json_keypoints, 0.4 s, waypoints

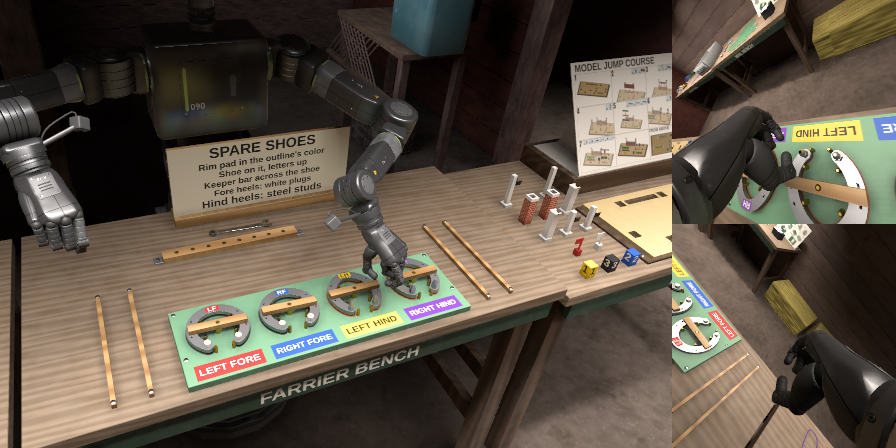R 524 -357 301, 0 1 -100, 94 35 0, 10, tips 17 29 106, 17 65 108, 7 43 74, -10 40 66, -22 39 59. L 582 233 90, 0 0 -100, -87 -49 0, 9, tips 18 -30 107, 17 -65 108, 6 -43 74, -10 -40 66, -21 -39 59. Base. Camera 1366 -294 920, -72 37 -59, 41 91 7
{"right": {"points": [524.7, -358.0, 420.7, 510.5, -362.2, 300.7, 538.4, -352.0, 300.7], "thumb": [17.3, 29.4, 105.9], "index": [17.4, 65.0, 107.9], "middle": [6.5, 43.2, 74.1], "ring": [-9.8, 40.5, 65.9], "little": [-21.6, 39.5, 59.4]}, "left": {"points": [581.4, 232.7, 210.4, 569.2, 225.5, 90.3, 594.5, 239.6, 90.4], "thumb": [17.5, -29.8, 106.8], "index": [17.5, -64.6, 108.1], "middle": [6.5, -43.1, 74.2], "ring": [-9.8, -40.1, 66.0], "little": [-21.5, -39.0, 59.3]}, "base": [0.0, 0.0, 0.000]}

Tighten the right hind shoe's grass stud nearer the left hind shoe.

{"right": {"points": [524.2, -356.9, 421.2, 510.1, -361.3, 301.2, 537.9, -351.1, 301.2], "thumb": [17.3, 29.5, 106.1], "index": [17.3, 64.8, 108.0], "middle": [6.5, 43.3, 74.3], "ring": [-9.8, 40.5, 65.7], "little": [-21.5, 39.5, 59.5]}, "left": {"points": [578.0, 284.9, 236.0, 568.6, 273.4, 116.0, 588.3, 294.8, 116.0], "thumb": [18.3, -29.1, 106.8], "index": [17.1, -64.4, 108.0], "middle": [6.4, -43.2, 74.5], "ring": [-9.9, -40.1, 66.1], "little": [-21.1, -39.2, 58.5]}, "base": [0.0, -0.2, 0.000]}
